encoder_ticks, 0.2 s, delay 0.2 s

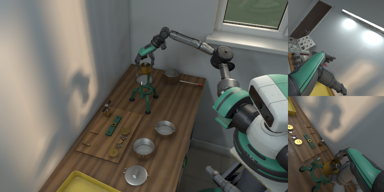R joints 78 132 -57 83 114 -71 -17, 219 -725 288, -1 -1 -100, 89 -45 -1, 51, tips 15 13 124, 24 78 126, 6 79 126, -10 43 56, -22 42 51. L joints 84 46 -28 108 -114 50 -81, 569 102 539, 29 -96 -4, -95 -28 -15, 96, tips 15 12 123, 21 -106 124, 4 -106 125, -13 -107 122, -28 -104 102. Torso joints 189. Base. Camera 833 303 1068, -39 -66 -64, -86 51 0
2932,3548,1395,2989,3340,1245,1858,51,15,13,124,24,78,126,6,79,126,-10,43,56,-22,42,51,3004,2568,1725,3277,753,2616,1122,96,15,12,123,21,-106,124,4,-106,125,-13,-107,122,-28,-104,102,189,0,0,2048

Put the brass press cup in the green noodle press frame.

2941,3552,1358,3021,3323,1274,1862,36,16,33,121,23,69,124,6,68,123,-10,43,56,-22,42,51,3003,2569,1726,3277,754,2615,1122,96,15,12,123,21,-106,124,4,-106,125,-13,-107,122,-28,-104,102,189,0,0,2048
